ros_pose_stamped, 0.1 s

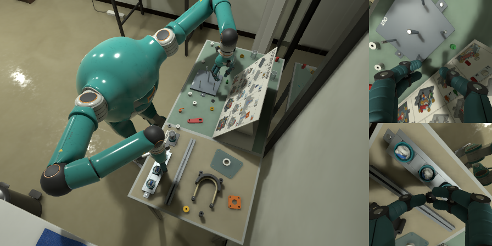R 409 -209 80, 0 0 -100, -87 49 0, 9, tips 0 -15 129, 12 10 131, -12 11 131. L 376 323 112, 0 0 -100, 55 84 0, 30, tips 0 24 145, 12 -23 147, -12 -23 147. Base. Camera 690 -416 965, -30 41 -86, 81 59 0
right_pose: {position: {x: 0.4093, y: -0.2086, z: 0.0804}, orientation: {x: 0.505, y: -0.863, z: 0.001, w: 0.000}}
right_gripper: {position: 0.0090}
right_thumb: {thumb_x: 0.0000, thumb_y: -0.0154, thumb_z: 0.1292}
right_index: {index_x: 0.0115, index_y: 0.0105, index_z: 0.1310}
right_middle: {middle_x: -0.0115, middle_y: 0.0108, middle_z: 0.1309}
left_pose: {position: {x: 0.3759, y: 0.3228, z: 0.1121}, orientation: {x: -0.286, y: -0.958, z: -0.002, w: 0.001}}
left_gripper: {position: 0.0298}
left_thumb: {thumb_x: 0.0000, thumb_y: 0.0239, thumb_z: 0.1454}
left_index: {index_x: 0.0115, index_y: -0.0229, index_z: 0.1469}
left_middle: {middle_x: -0.0115, middle_y: -0.0231, middle_z: 0.1469}
base: {forward: 0.0000, left: 0.0000, turn_left: 0.000}

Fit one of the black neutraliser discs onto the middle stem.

right_pose: {position: {x: 0.4062, y: -0.2245, z: 0.0724}, orientation: {x: 0.516, y: -0.857, z: 0.001, w: 0.000}}
right_gripper: {position: 0.0000}
right_thumb: {thumb_x: 0.0000, thumb_y: -0.0134, thumb_z: 0.1291}
right_index: {index_x: 0.0115, index_y: 0.0075, index_z: 0.1290}
right_middle: {middle_x: -0.0115, middle_y: 0.0078, middle_z: 0.1290}
left_pose: {position: {x: 0.3760, y: 0.3230, z: 0.1118}, orientation: {x: -0.286, y: -0.958, z: -0.002, w: 0.001}}
left_gripper: {position: 0.0299}
left_thumb: {thumb_x: 0.0000, thumb_y: 0.0242, thumb_z: 0.1455}
left_index: {index_x: 0.0115, index_y: -0.0228, index_z: 0.1469}
left_middle: {middle_x: -0.0115, middle_y: -0.0230, middle_z: 0.1470}
base: {forward: 0.0000, left: -0.0001, turn_left: 0.000}
